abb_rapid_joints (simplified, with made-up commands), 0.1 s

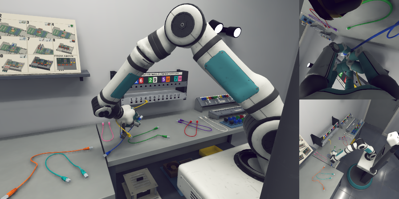R joints -43 36 100 -59 75 71, 569 189 979, 42 -73 -53, 90 25 36, 4, tips 0 -7 140, -14 4 115, 5 6 137, -6 13 140, 20 7 90. Torso joints 654. Base. Camera -142 447 1308, 87 -40 -27, -41 -91 2
MoveAbsJ [-42.7,36.4,100.2,-58.6,75.0,71.2], v10, fine, tool0;
g_MoveTo 3.7;
Set_thumb [0.0,-6.8,140.2];
Set_index [-14.1,4.5,115.1];
Set_middle [5.2,6.4,137.4];
Set_ring [-5.7,13.2,139.7];
Set_little [20.4,7.4,89.8];
Set_torso [653.7];
Set_base [0.0,0.0,0.0];

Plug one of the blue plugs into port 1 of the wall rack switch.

MoveAbsJ [-42.0,36.2,100.0,-58.0,73.6,67.1], v30, fine, tool0;
g_MoveTo 0.0;
Set_thumb [0.0,8.0,128.3];
Set_index [-19.0,5.9,106.9];
Set_middle [-2.4,-4.0,127.3];
Set_ring [-2.1,0.4,131.6];
Set_little [19.7,6.8,93.1];
Set_base [0.0,0.1,0.0];
